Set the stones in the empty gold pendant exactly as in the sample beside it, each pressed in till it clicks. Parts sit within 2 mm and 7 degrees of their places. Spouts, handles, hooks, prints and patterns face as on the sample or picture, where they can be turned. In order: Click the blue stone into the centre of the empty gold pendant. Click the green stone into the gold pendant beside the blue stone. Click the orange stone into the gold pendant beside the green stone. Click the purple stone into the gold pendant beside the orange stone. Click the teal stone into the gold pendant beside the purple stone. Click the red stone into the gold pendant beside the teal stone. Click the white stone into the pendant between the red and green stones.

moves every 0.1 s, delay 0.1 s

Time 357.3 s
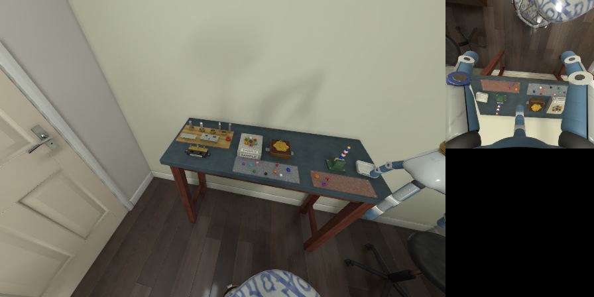C543 R602587295500600500421500562142t500418647i571541647m429541647e551535232

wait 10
B502500503
B509502510
B517504521
B525506531
B532507539
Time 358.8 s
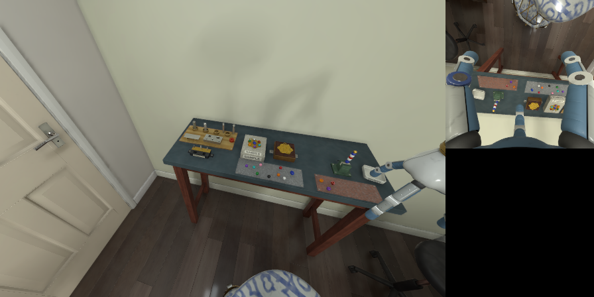C543 R602587295500600500421500562142t500418647i571541647m429541647e551535231

B537509545
B540510550
B543511553
B544511554
B542511553
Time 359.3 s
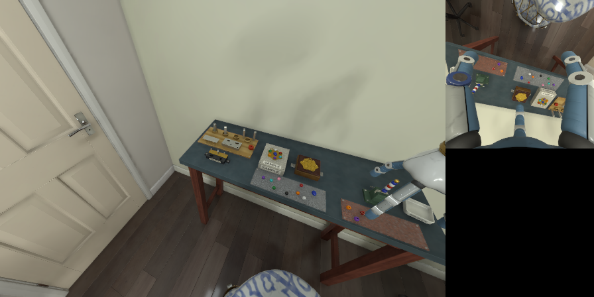C543 R602587295500600500421500562142t500418647i571541647m429541647e550535230

B539510549
B535508543
B529507535
B521505526
B514503517
